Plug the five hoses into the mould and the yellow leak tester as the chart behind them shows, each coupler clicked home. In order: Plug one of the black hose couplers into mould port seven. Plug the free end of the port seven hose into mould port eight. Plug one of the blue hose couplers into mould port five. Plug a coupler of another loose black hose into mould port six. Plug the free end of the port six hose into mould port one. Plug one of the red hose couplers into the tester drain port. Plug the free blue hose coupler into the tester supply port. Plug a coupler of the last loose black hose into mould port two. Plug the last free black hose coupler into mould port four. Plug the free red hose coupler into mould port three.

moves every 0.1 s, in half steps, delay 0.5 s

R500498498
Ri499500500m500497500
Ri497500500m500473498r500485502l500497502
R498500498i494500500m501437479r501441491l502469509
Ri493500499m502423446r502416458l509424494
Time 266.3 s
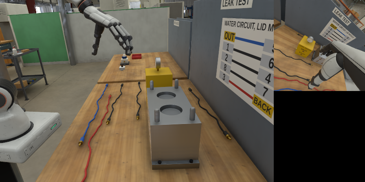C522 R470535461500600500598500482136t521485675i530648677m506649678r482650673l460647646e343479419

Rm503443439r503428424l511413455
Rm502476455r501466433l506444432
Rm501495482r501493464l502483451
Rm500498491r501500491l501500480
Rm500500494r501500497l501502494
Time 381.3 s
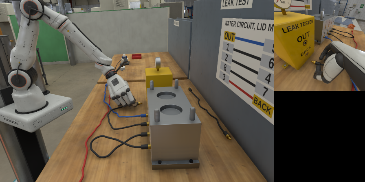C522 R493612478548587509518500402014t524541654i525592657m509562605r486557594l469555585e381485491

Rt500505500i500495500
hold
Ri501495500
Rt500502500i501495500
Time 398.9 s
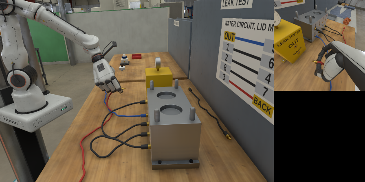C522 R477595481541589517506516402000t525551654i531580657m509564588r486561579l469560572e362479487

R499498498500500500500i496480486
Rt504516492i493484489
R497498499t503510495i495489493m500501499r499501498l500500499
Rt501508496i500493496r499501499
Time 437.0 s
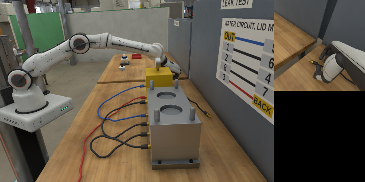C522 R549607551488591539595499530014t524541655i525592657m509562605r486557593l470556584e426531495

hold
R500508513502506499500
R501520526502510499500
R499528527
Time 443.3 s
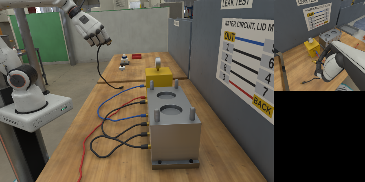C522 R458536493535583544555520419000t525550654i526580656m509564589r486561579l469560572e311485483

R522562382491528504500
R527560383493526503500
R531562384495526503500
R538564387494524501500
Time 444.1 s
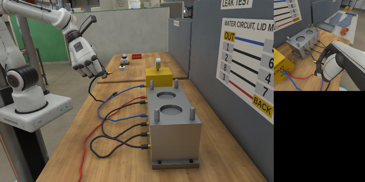C522 R463561445541588524521517404000t525550654i526580656m509564589r486561579l469560572e329479490

R574556474
R565536492
R547518498
R524506500
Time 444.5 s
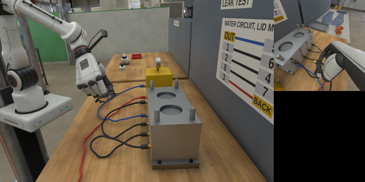C522 R475577419544589516503516401000t525550654i526580656m509564589r486561579l469560572e357478479

R507502501
R500498500t502516492i503484491
Rt501512495i502488494m500501499r499501499l500500499
Rt501507496i502492496m500501498
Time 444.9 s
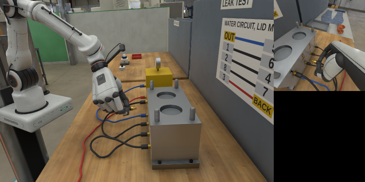C522 R489587413543589513500515401000t525550654i526580656m509564589r486561579l469560572e371482474

Rm500501499
Rl501500500
R498500501t501508497i501492496m500500501l501500501
hold
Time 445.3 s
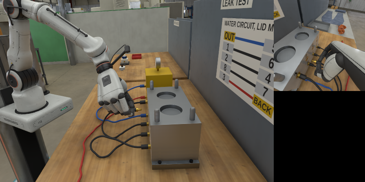C522 R492588413544589512499514401000t525550654i526580656m509564589r486561579l469560572e373483473

hold
hold
R509496500500508496500
R518496500501514493500
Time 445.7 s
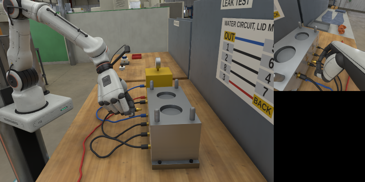C522 R492588413544589512499514401002t525549654i527580657m509565588r485561579l468560571e374483473

R523498502500510496500
R521498501t501510496i502491495
R515498499
R511498499
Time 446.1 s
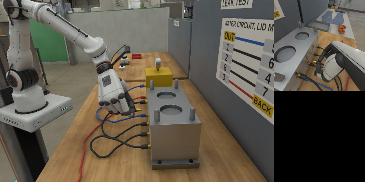C522 R493588413545589512498514401002t525549654i526580657m509565589r485561579l468560572e374483473

R506496499t500508497i501492496
R504498500t501508497
hold
Rt502509496i502491495
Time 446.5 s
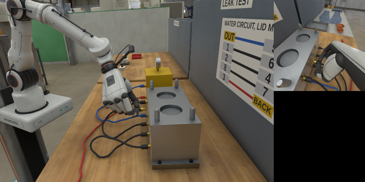C522 R498588413548587509493514401002t525550654i526580657m509565589r485561579l468560572e378485473

Rt502511495i502490494
Rt502513494i503488493
Rt502518492i503484491m500499501r500500501
R500496500t504526486i505476484l501499501
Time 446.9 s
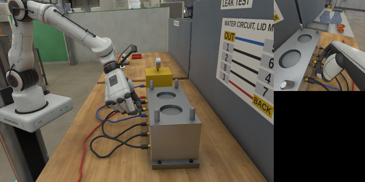C522 R499588413548587509493514401002t525550654i526580657m509565589r485561579l468560572e379485472

R503496501500502500500t505530483i506473481
R507498501500504500500t505531482i507472481l501500500
R514498502500506500500i506472481r500500499
R519496502500506500500
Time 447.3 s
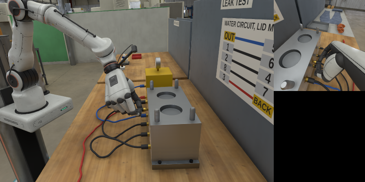C522 R499588413548587509493514401001t525550654i527580656m509565589r485561579l468560572e379485472

R519498502500506500500
R522496501500504500500
R525496501
R523498502
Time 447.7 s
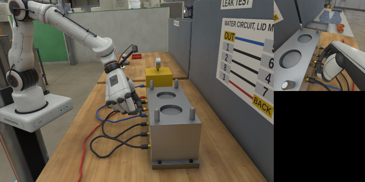C522 R500588413548588508491514401000t524550654i526579656m509564589r485561580l469559572e381486472

R516498501
hold
hold
R502496499499492498500
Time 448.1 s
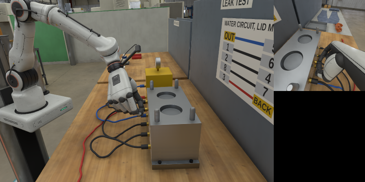C522 R502588413548588506487514402000t522551654i526579656m509564589r486561580l469559572e383486472

R492498497499486498500
R490498498
hold
Rt505529483i506472481m500500499
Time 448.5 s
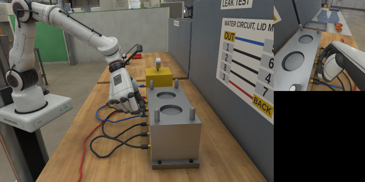C522 R503588413548588506486514402000t522551654i526580656m509564589r486561580l469559572e383487472

Rt504525486i505476484m500501498r500501499l500500499
Rt503519490i504481489m500501499
R496498500t501507497i501493497m500500501r500500499l501500500
R497498499t500499500i501500500r500499501l500500501
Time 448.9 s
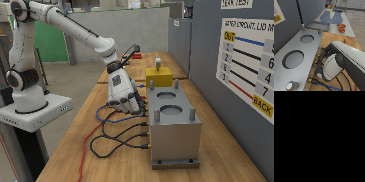C522 R503588413548587509493514401000t524551654i526579657m509564589r486561580l469559572e381486472

Rt500499500i500501500
R500498500t500498500i500502500
R498498501t500498499i500502499l501500500
R496494500t500495499i499507499m500499502r500499502l501499502
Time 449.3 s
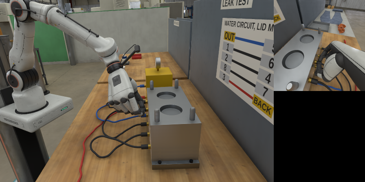C522 R502588413548587509493514401000t524550654i526579657m509564588r486561579l468559571e381486472

R490480502t501491500i499512500m500499508r500500505l501498505
R483462506t501494500i499509500m500497511r500498505
R468440506502498499500t501498500m499498510r500496506l501498508
R453426509502494499500t500501500m499500508r500497506l501500505
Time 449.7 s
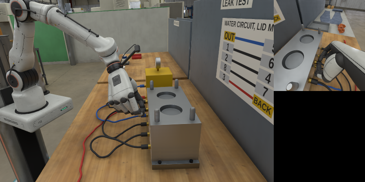C522 R503588413548587509493514401004t523548655i526582657m509564589r486561580l468559572e381486472

R446426521501484502500r500498505
R447438538502474504500m500501503l501500502
R452456549502468504500r500500503
R459470553502464504500l500499502
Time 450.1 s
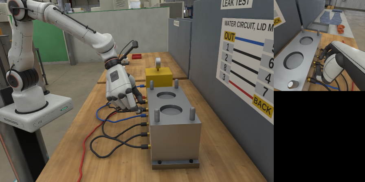C522 R499581414548587509493514401015t524540654i525592656m509561600r486558586l469557578e375483474

R465480556502464504500r500501502l500499502
R468486559502462504500r500501502
R469494561502462504500
R471496560501464502500
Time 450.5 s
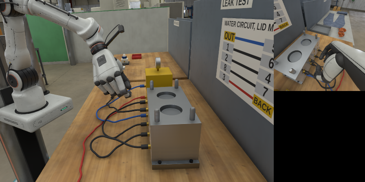C522 R488567422545588518510515402014t524541654i525592656m509562605r486556591l470557582e359479479

R473498559500464500500
R474502561500462500500
R474504563500462500500
R474504563502464499500
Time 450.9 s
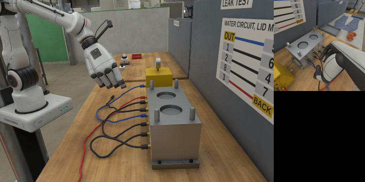C522 R480565436536589529536516408014t524542654i525592656m509562605r486557594l469556584e348478483

R476506562502464499500
R476508562501464497500
R474510563501464497500
R474512563501464497500
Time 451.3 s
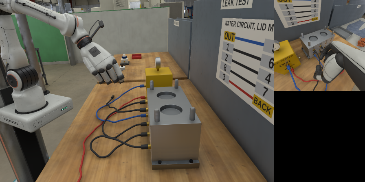C522 R474565450527589536560514421014t524542654i525592656m509562605r486557594l469556584e341478486

R477514564503462496500
R477516564502462495500
R478518561502464495500
R476524562502464495500
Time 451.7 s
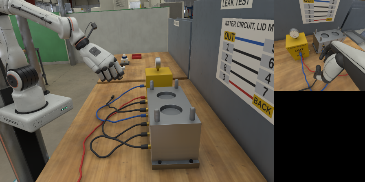C522 R469567464518589542579513439014t524542654i525592656m509562605r486557594l469556584e335478488

R478530561503464492500
R480534560503464492500
R480542556504468494500
R481554553506470493500
